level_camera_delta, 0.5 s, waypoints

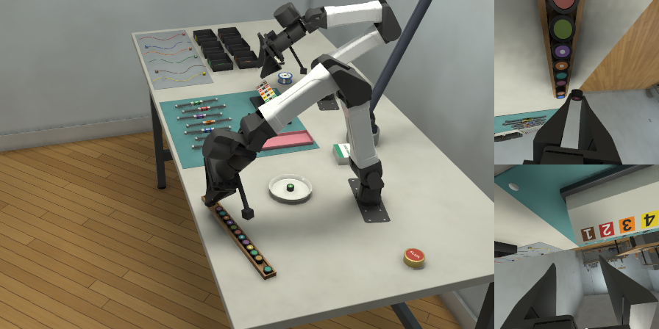R 61 904 1901, -80 59 -10, 14 1 -99, 75. L -80 961 1246, -51 78 36, -83 -33 -45, 20. Camera 1011, 1 56 83, 100 -1 0

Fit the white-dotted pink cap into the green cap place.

L505513512497498500497
